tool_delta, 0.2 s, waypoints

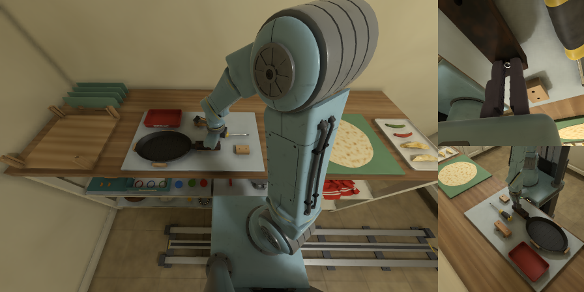R -13 518 369, 0 100 0, 33 0 94, 7. Camera 590, 0 83 55, 100 0 0

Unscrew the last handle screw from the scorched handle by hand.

R502499501500500446493
